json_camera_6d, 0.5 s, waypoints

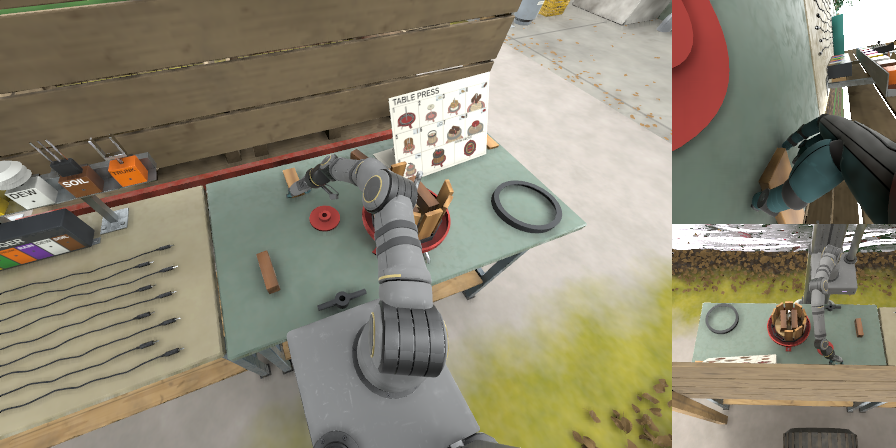R -137 -109 973, -18 9 98, -94 29 -20, 39, tips 13 4 105, 12 74 105, 5 37 62. Base. Camera 748, 0 -57 -82
{"arm": {"position": [-0.137, -0.109, 0.973], "rotation": [0.299, 0.954, -0.030, -0.938, 0.287, -0.196], "gripper": 0.039, "thumb": [0.013, 0.004, 0.105], "index": [0.012, 0.074, 0.105], "middle": [0.005, 0.037, 0.062]}, "base": [0.000, 0.000, 0.000]}

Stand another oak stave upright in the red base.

{"arm": {"position": [-0.137, -0.109, 0.973], "rotation": [0.299, 0.954, -0.030, -0.938, 0.288, -0.196], "gripper": 0.029, "thumb": [0.012, 0.010, 0.105], "index": [0.012, 0.065, 0.105], "middle": [0.005, 0.037, 0.062]}, "base": [0.000, 0.000, 0.000]}
